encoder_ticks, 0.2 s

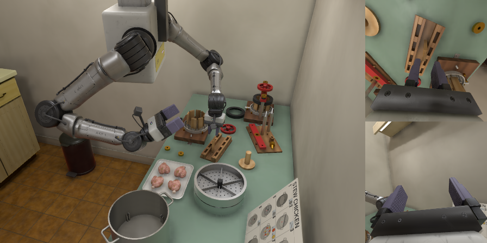R joints -59 10 25 139 -8 44 35, 199 -324 1257, 82 28 49, 28 -96 9, 94. L joints 50 22 -97 104 48 -80 -16, 342 33 956, 0 1 -100, -97 25 0, 27. Torso joints 667. Base. Camera 308 -1129 1757, -9 84 -54, 99 11 0
1378,2162,2333,3630,1953,2546,2448,94,2612,2301,942,3232,2589,1140,1864,27,667,0,0,2048

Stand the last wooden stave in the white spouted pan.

1378,2162,2333,3630,1952,2547,2448,94,2598,2283,945,3192,2580,1154,1872,27,667,0,0,2048
